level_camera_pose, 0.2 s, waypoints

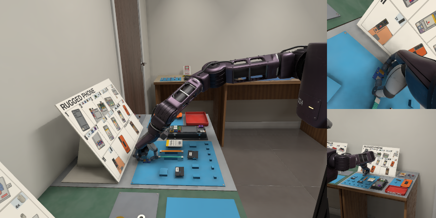R -78 411 614, 11 99 0, -99 11 8, 14, tips 14 20 90, 14 57 92, 6 37 58, -8 34 52, -18 34 47. Base. Camera 411, -1 32 95, 100 4 0
R481603404511599500401511508014t500500500i500500500m500500500r500500500l500500500 B500500500

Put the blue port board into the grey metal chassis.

R480603404511599500401511508000t500502500i500496499m500500499r500501498l501500499
